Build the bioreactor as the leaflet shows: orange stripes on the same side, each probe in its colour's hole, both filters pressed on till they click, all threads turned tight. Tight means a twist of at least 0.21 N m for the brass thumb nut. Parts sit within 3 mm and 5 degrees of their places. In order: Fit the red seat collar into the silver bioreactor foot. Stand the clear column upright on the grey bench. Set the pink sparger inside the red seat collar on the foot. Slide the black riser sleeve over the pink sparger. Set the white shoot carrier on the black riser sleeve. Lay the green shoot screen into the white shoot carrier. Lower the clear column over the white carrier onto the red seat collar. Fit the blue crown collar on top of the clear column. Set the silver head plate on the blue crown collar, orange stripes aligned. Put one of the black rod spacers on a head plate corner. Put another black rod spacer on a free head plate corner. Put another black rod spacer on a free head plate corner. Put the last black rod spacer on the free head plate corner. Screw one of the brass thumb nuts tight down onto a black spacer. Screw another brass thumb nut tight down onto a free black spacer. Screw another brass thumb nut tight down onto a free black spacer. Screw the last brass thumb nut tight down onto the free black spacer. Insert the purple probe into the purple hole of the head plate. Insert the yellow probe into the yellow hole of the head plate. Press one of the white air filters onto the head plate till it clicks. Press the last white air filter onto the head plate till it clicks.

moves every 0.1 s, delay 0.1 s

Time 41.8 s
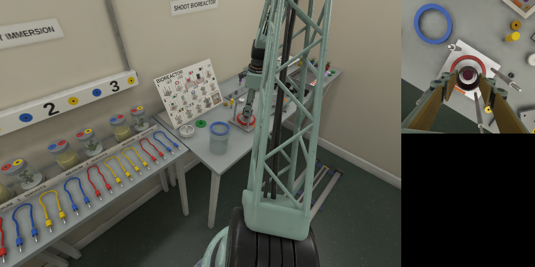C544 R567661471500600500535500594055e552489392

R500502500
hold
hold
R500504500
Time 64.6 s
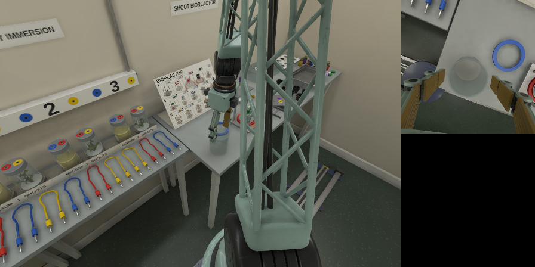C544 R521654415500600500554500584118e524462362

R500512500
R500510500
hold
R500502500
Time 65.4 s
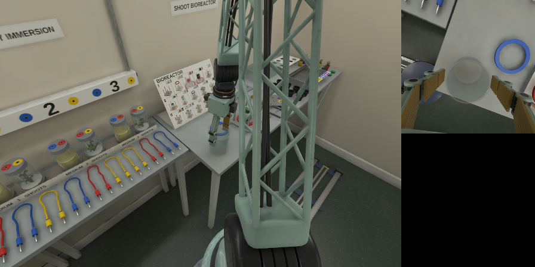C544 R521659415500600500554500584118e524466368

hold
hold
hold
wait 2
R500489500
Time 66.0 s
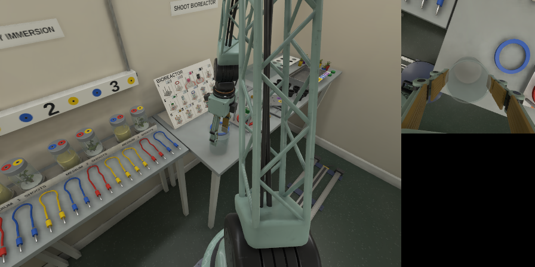C544 R521659415500600500554500584099e524466368

R500476500
R504461504
R508453511
R514451517
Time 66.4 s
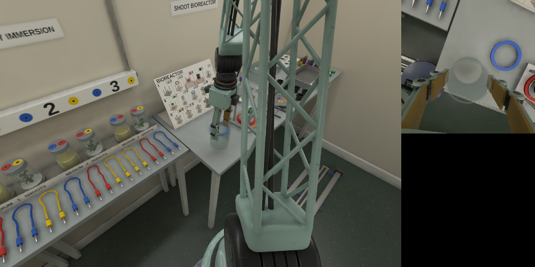C544 R522647416500600501554499584099e525461359

R518454522
R523460528
R526463532
R528468535
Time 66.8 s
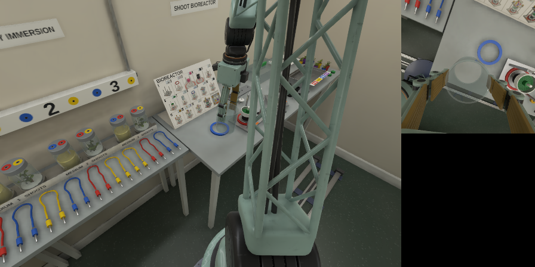C544 R530627426499600500554501584099e529455349

R530472536
R532476538
R533479540
R533483541
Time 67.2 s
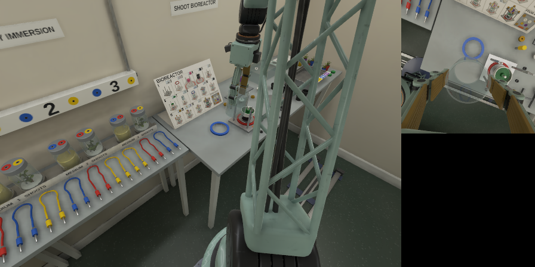C544 R543616441499600499554501584099e535456350

R534487541
R535494542
R535500542
R530510538
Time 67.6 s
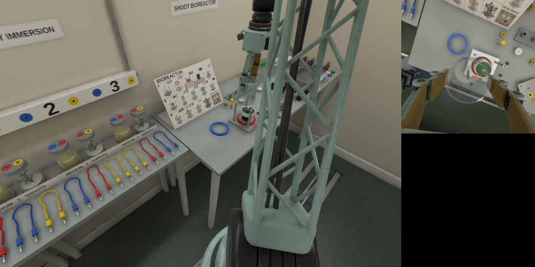C544 R558611459499600498554502584099e542462360

R525520530
R516531519
R508540510
R502547503
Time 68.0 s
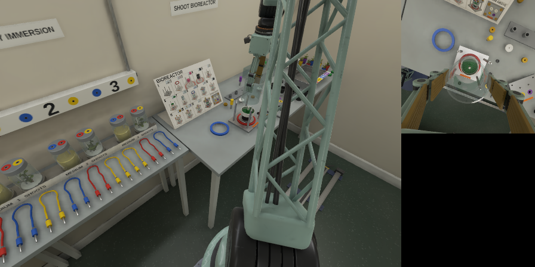C544 R567621470499600498554502584099e548471373

R500551501
R499549499
R499542499
R499530499
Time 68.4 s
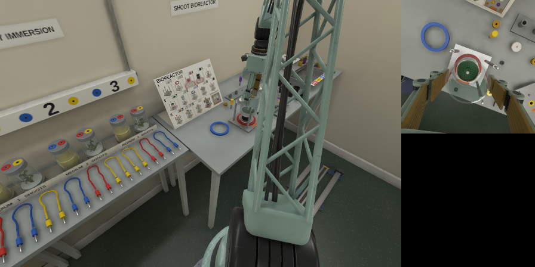C544 R567641471500600499554500584099e550479382

R500519500
R500509499
hold
hold
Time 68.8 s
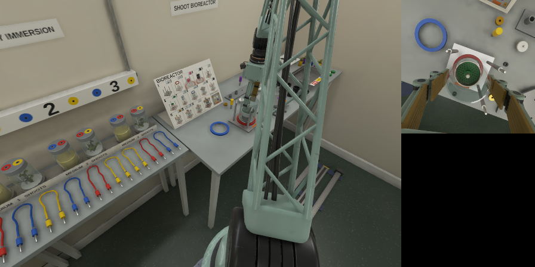C544 R567649471500600500554500584099e551483386

R500499500
R500500500
R500503500
R500507500
R500508500
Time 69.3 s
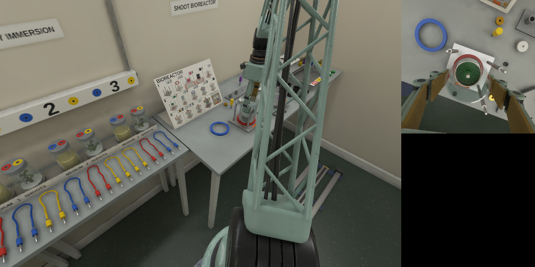C544 R567649471500600500554500584099e551483387

R500506500
R500505500
R500505500
hold
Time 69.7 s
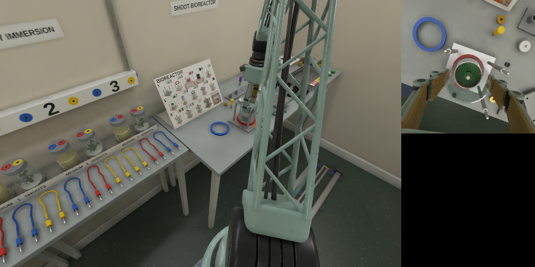C544 R567652471500600500554500584099e551484388

hold
hold
R500500500500501500513
hold
hold
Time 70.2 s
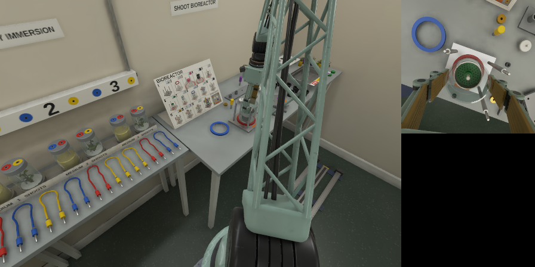C544 R567653471500600500554500584099e551485388

hold
hold
hold
R500494500
R500483500
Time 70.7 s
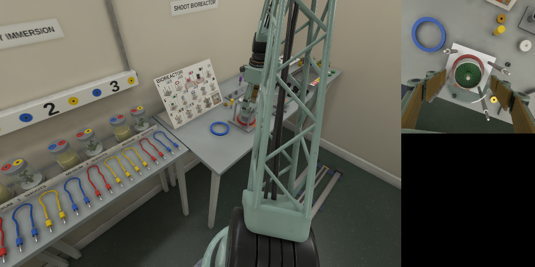C544 R567653471500600500554500584112e551485388

R497470499500499500500
R493460498
R483460493499498500508
R471467488499496500500
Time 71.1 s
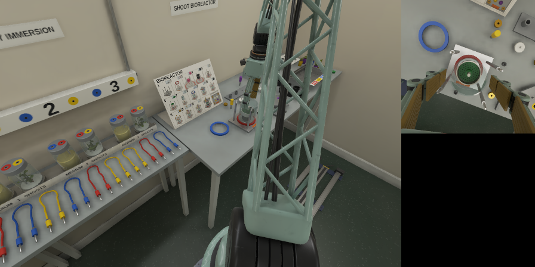C544 R566641470500600501554499584112e549479382

R460479484499495500518
R453489480499495500500
R450499479499494501500
R449508480499494501500
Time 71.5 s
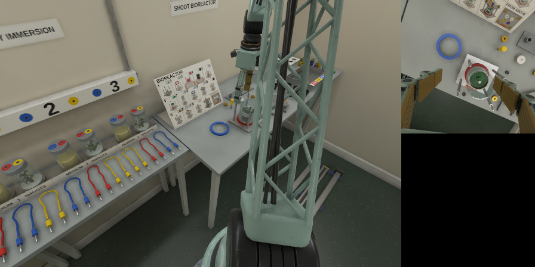C544 R553631465501600501549499587130e540470373

R453515481499494501500
R458523483499495501500
R468529486499496502500
R482533492
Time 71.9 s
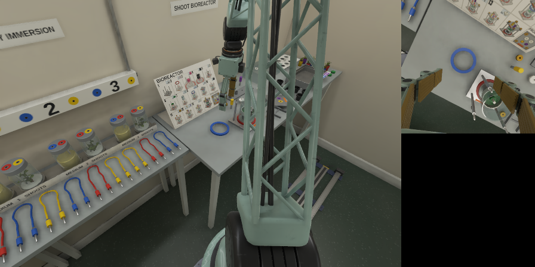C544 R530637455502600501541499591130e529468371

R493539497
R498548500
R500551501500500501500
R501546500
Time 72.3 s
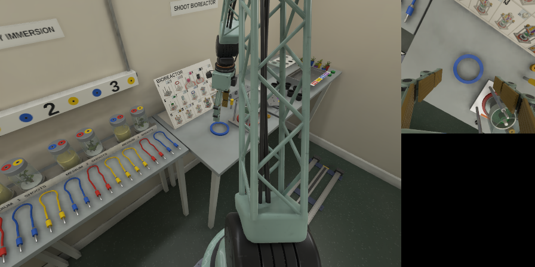C544 R525653453500600500539500592130e527476381

R501535499
R500525499
R500514500
hold
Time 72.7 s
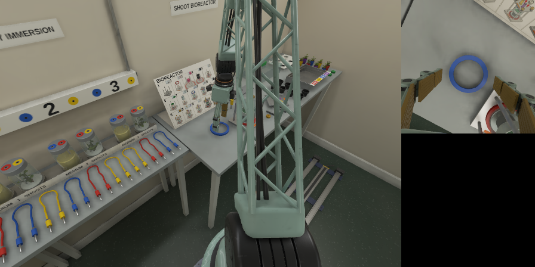C544 R525670453500600499539501592130e527485391

hold
hold
hold
R500507500
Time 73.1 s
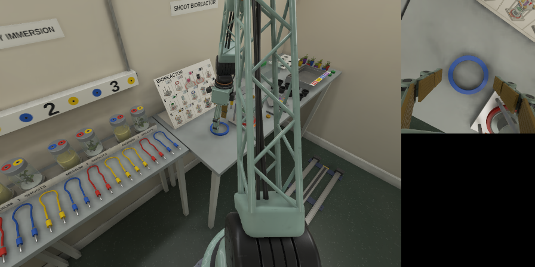C544 R525671453500600500539500592130e527486391

R501513500
R501515500
R500512499
R500510500
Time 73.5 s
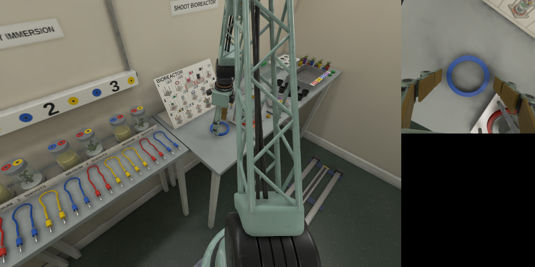C544 R525675453500600500539500592130e527488394

R500509500
R500505500
hold
hold
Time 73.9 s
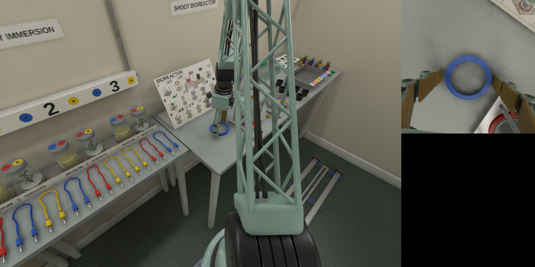C544 R525679453500600500539500592130e527491396

R500499500500500500479
hold
R500500500
hold
hold
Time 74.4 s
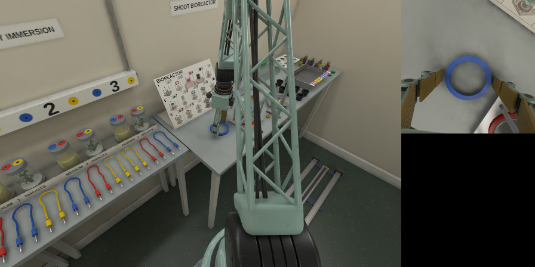C544 R525679453500600500539500592121e527491396

hold
hold
R500500500500500500496
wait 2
R500489500
R500477500
R500462499
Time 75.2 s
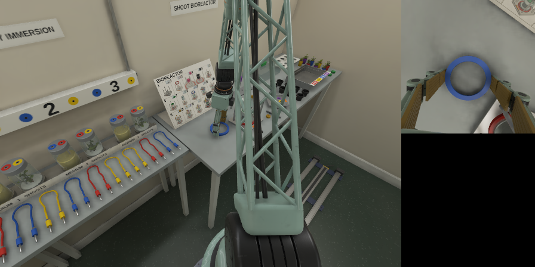C544 R525677453500600500539500592112e527490395

R500454500
R501448500
R502448501
R506449503
